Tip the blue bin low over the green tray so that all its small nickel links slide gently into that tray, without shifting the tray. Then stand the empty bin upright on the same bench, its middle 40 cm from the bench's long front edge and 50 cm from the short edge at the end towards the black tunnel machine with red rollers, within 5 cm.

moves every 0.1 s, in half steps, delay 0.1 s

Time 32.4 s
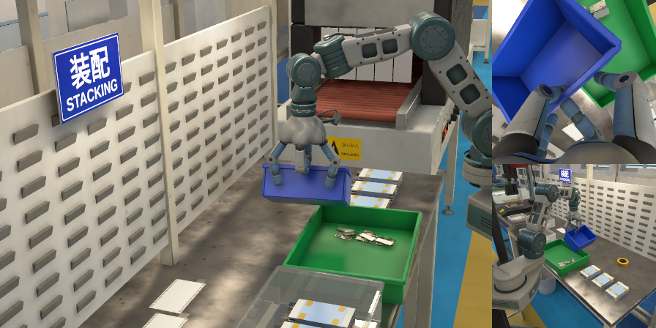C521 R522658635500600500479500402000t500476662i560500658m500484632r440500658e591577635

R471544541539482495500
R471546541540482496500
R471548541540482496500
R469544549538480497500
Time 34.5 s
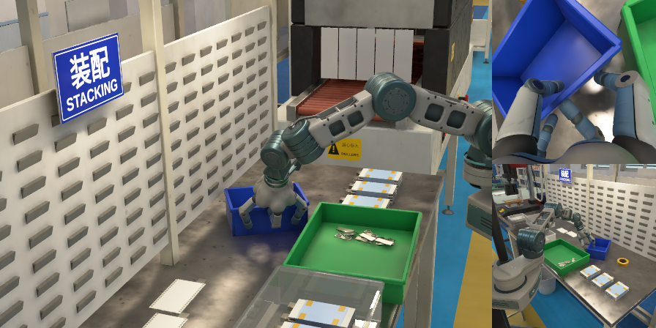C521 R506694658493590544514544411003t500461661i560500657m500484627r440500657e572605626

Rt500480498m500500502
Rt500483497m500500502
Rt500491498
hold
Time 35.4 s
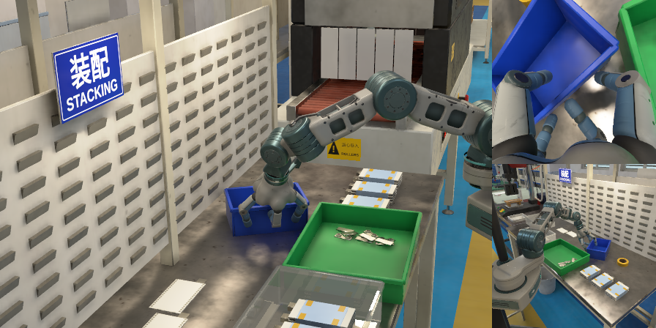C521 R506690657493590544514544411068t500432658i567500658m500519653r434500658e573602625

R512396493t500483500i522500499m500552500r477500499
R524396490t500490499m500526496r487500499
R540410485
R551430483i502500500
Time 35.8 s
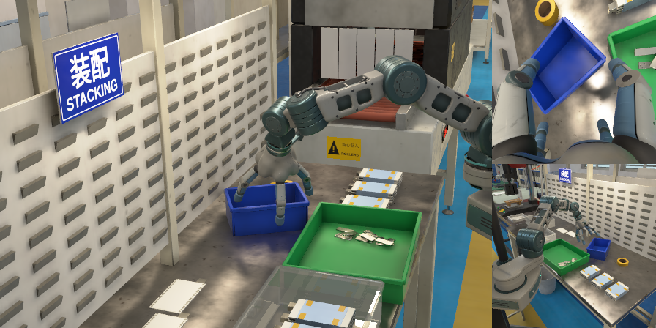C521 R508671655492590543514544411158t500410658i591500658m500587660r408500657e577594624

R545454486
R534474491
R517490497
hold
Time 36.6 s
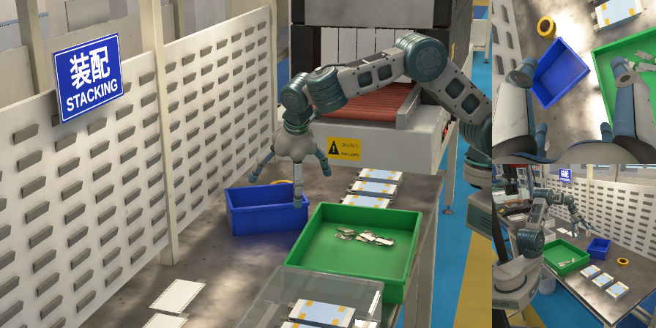C521 R518659652493590544514544411160t500407657i593500657m500593658r406500657e586583623

hold
hold
hold
hold
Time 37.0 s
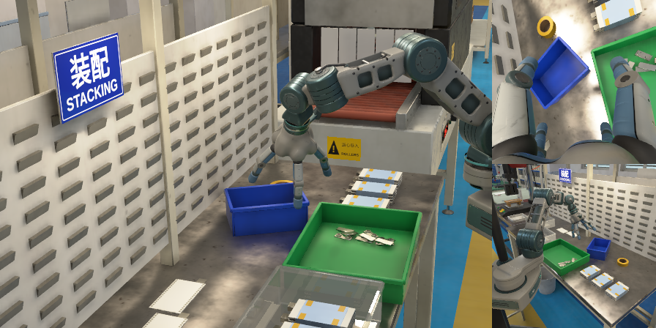C521 R518659652493590544514544411160t500407657i593500657m500593658r406500657e586583623

hold
hold
hold
hold
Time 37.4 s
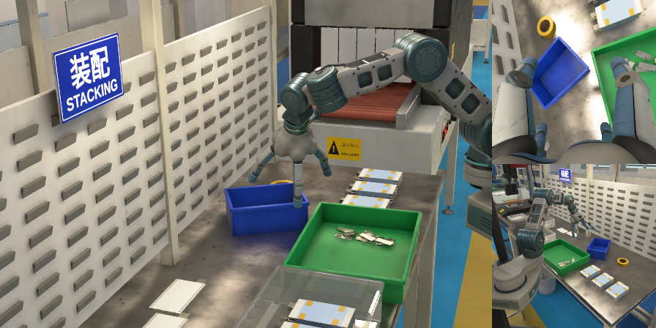C521 R518659652493590544514544411160t500407657i593500657m500593658r406500657e586583623

done
